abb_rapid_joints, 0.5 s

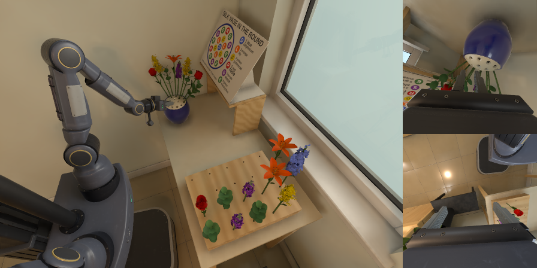R joints 35 -13 20 82 -16 104 -20, 282 -376 409, 0 0 -100, 0 100 0, 110. L joints 12 14 -30 132 5 -36 6, 405 498 134, 66 54 -52, -73 63 -27, 21. Torso joints 518. Base. Camera 458 -298 806, 8 63 -77, 98 -20 -6
T_ROB_R: MoveAbsJ [34.5,-13.1,19.5,82.1,-15.5,104.3,-19.9], vmax, fine, tool0;
T_ROB_R: g_MoveTo 110.0;
T_ROB_L: MoveAbsJ [11.7,13.6,-29.9,132.2,5.0,-36.1,6.0], vmax, fine, tool0;
T_ROB_L: g_MoveTo 20.5;
Set_torso [518.3];
Set_base [0.0,0.0,0.0];

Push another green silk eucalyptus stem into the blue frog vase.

T_ROB_L: MoveAbsJ [12.2,20.8,-23.7,139.7,-11.8,-52.9,8.4], vmax, fine, tool0;
